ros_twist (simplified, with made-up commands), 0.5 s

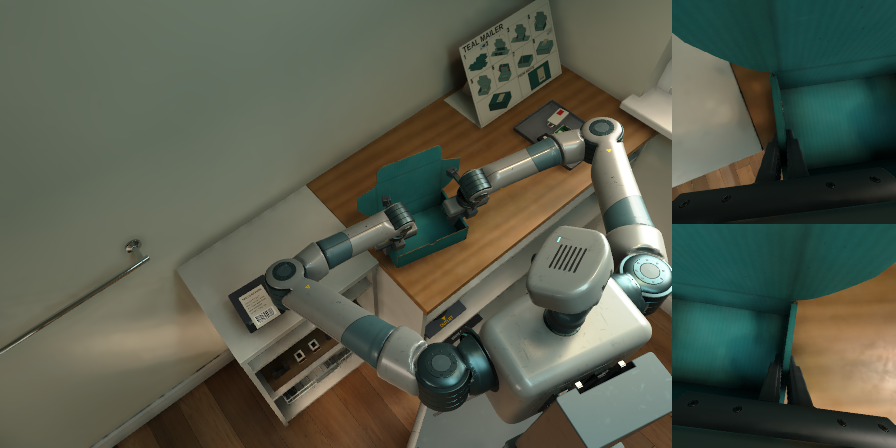R 568 -117 26, 23 -1 -97, 0 -100 1, 10. L 567 113 17, 23 -1 -97, 0 -100 1, 9. Base. Camera -188 477 1455, 53 -15 -84, -39 -92 -9

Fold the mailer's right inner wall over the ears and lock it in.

right_twist: {linear: {x: 0.000, y: 0.001, z: -0.018}, angular: {x: 0.00, y: 0.00, z: 0.00}}
right_gripper: {position: 0.007}
left_twist: {linear: {x: 0.001, y: 0.000, z: 0.015}, angular: {x: 0.00, y: 0.00, z: 0.00}}
left_gripper: {position: 0.007}
cmd_vel: {linear: {x: 0.000, y: 0.000}, angular: {z: 0.000}}
